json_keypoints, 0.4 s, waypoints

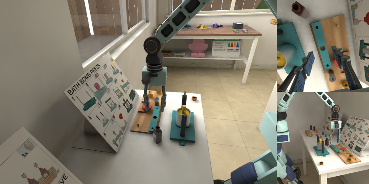R 482 -200 83, 0 0 -100, 100 1 0, 56. Base. Camera 387 431 533, 22 -83 -50, -97 -23 -5
{"arm": {"points": [482.0, -200.2, 202.7, 444.5, -200.0, 82.6, 520.1, -199.5, 82.8]}, "base": [0.0, 0.0, 0.000]}

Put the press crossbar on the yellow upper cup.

{"arm": {"points": [482.2, -200.3, 150.7, 443.8, -200.9, 30.9, 519.4, -201.2, 30.5]}, "base": [-0.1, -0.1, 0.000]}
